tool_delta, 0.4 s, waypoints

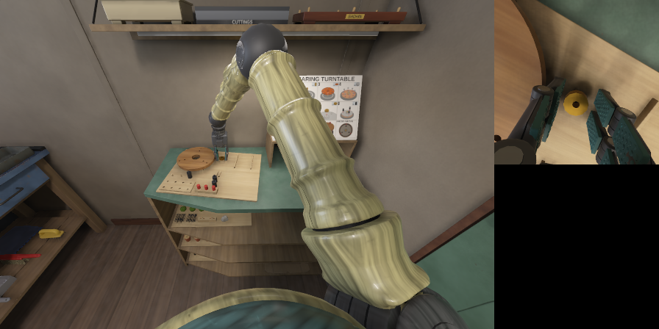R -147 578 794, -1 100 0, 100 1 8, 40. Camera 614, 0 63 78, 100 0 0

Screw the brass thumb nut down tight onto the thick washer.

R500500504500500500500
